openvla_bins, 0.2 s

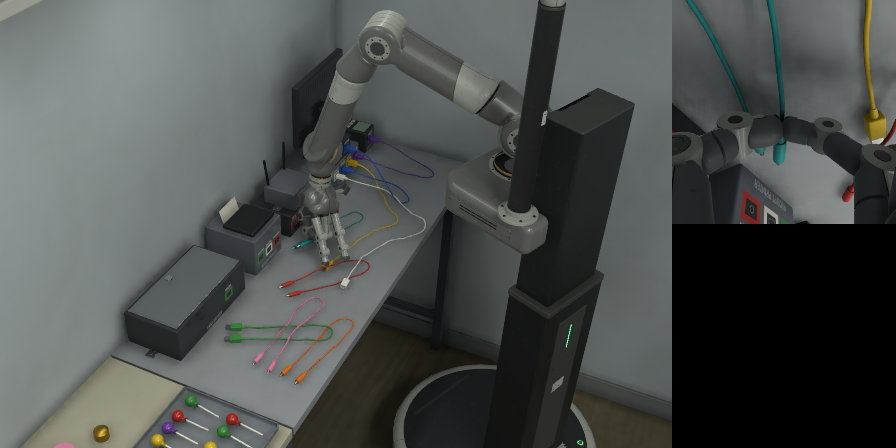R -59 45 2452, -9 87 48, 54 45 -71, 0, tips 0 -13 159, 30 112 167, 0 7 161, -30 107 170. Base. Camera 1523, 1 -80 -60

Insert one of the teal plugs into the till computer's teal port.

128 128 128 128 128 128 0 128 128 128 128 128 128 128 128 128 128 129 128 128 128 128
